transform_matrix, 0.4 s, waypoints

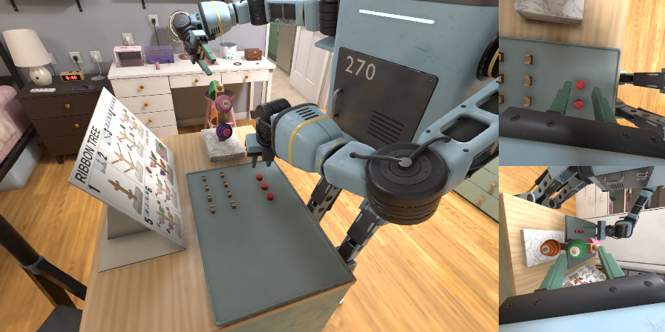R 325 -510 265, -17 87 -46, -12 45 89, 54. L 316 -125 77, -9 -32 -94, -96 29 0, 37. Base. Camera 637 368 530, -39 -68 -62, -88 47 4
right matrix: -0.979 -0.118 -0.166 0.325 -0.202 0.448 0.871 -0.510 -0.029 0.886 -0.463 0.265; gripper: 0.054
left matrix: -0.275 -0.957 -0.094 0.316 -0.900 0.291 -0.324 -0.125 0.337 -0.005 -0.941 0.077; gripper: 0.037
base: 0.000 0.000 0.000

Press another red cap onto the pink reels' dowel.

right matrix: -0.979 -0.118 -0.166 0.325 -0.202 0.448 0.871 -0.510 -0.028 0.886 -0.463 0.265
left matrix: -0.275 -0.957 -0.095 0.315 -0.900 0.291 -0.324 -0.129 0.337 -0.004 -0.941 0.025
